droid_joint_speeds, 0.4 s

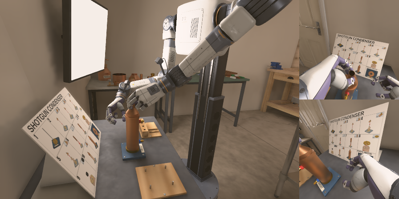R joints 5 -6 2 79 -131 51 173, 536 -32 97, -1 77 -64, 100 2 0, 35, tips 15 21 124, 24 71 125, 7 72 125, -10 40 66, -22 39 60. L joints 90 43 -139 114 162 44 -5, 530 122 231, 23 -64 -73, -96 -28 -5, 15, tips 15 -31 124, 23 -61 125, 7 -60 125, -10 -43 56, -22 -42 51. Torso joints 860. Base. Camera 815 694 464, -51 -80 -31, -85 53 3

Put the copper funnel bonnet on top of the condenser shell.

[0.00, 0.00, 0.00, -0.01, 0.00, -0.01, -0.01, 0.63, 0.000, 0.000, 0.000, 0.000, 0.000, 0.000, 0.000, 0.000, 0.000, 0.000, 0.000, 0.000, 0.000, 0.000, 0.000, -0.06, 0.01, 0.04, -0.03, -0.02, -0.01, -0.02, 1.00, -0.002, 0.022, 0.009, 0.004, -0.013, 0.003, 0.000, -0.010, 0.004, 0.000, 0.000, 0.000, 0.000, 0.000, 0.000, 0.002, 0.000, 0.000, 0.000]
